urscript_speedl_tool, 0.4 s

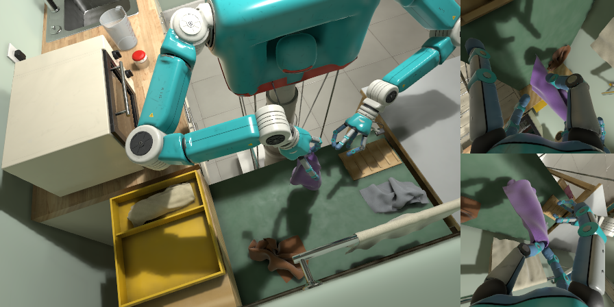R 117 693 354, 45 89 12, 87 -46 17, 0, tips 0 7 120, 75 0 121, 0 20 120, -75 0 121. L 268 875 454, -55 61 -58, 72 -1 -70, 40, tips 0 27 123, 92 0 112, 0 -26 123, -90 0 114. Base. Camera 1773, -12 88 46, 99 14 0

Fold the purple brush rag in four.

speedl(in_tool([-0.003, -0.014, 0.023, 0.03, 0.00, 0.11]), a=5) # right
rq_move(255) # right
set_thumb([0.000, 0.000, 0.000]) # right
set_index([0.000, 0.000, 0.000]) # right
set_middle([0.000, 0.000, 0.000]) # right
set_ring([0.000, 0.000, 0.000]) # right
speedl(in_tool([-0.002, -0.021, 0.017, -0.06, -0.04, -0.05]), a=5) # left
rq_move(174) # left
set_thumb([0.000, 0.000, 0.000]) # left
set_index([0.000, 0.000, 0.000]) # left
set_middle([0.000, 0.000, 0.000]) # left
set_ring([0.000, 0.000, 0.000]) # left
set_base([0.000, 0.000, 0.000])
